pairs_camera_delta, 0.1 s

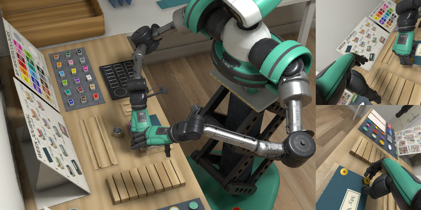R -47 136 2004, -3 71 71, 21 70 -69, 22, tips 14 27 124, 23 65 125, 6 63 125, -10 42 56, -22 42 51. L -20 145 1776, -21 64 74, 93 36 -5, 96, tips 15 12 123, 21 -106 124, 4 -106 125, -13 -107 122, -28 -104 102. Base. Camera 1553, 1 -71 -70

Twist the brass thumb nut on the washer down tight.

R: position x=-1 y=+0 z=-1 rotation rx=-0.1 ry=-20.1 rz=-20.2 grip=+2 thumb thumb_x=+1 thumb_y=+0 thumb_z=+0 index index_x=+0 index_y=+1 index_z=+0 middle middle_x=+0 middle_y=+3 middle_z=+0 ring ring_x=+0 ring_y=-2 ring_z=+6 little little_x=+1 little_y=-2 little_z=+5 | L: position x=+0 y=+0 z=+0 | base forward=+0 left=+0 turn_left=+0.0
